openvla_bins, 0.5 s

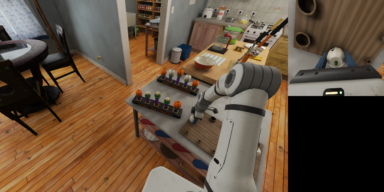R 372 172 836, 0 71 71, -32 67 -67, 54. Base. Camera 745, 0 -71 -71

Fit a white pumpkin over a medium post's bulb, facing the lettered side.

122 93 98 128 129 129 120 128 128 128
